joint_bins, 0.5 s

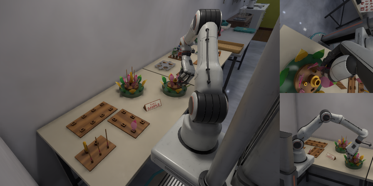R joints 56 40 82 -32 104 103, 375 -434 104, 36 24 -90, -90 34 -27, 0, tips 21 56 176, 33 76 178, 9 74 178, -14 61 79, -31 59 73. Torso joints 551. Base. Camera -41 508 698, 53 -62 -57, -76 -65 -1

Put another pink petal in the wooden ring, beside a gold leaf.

128 129 128 129 127 129 0 128 124 129 129 130 128 129 130 129 128 128 128 128 128 128 128 128 128 128
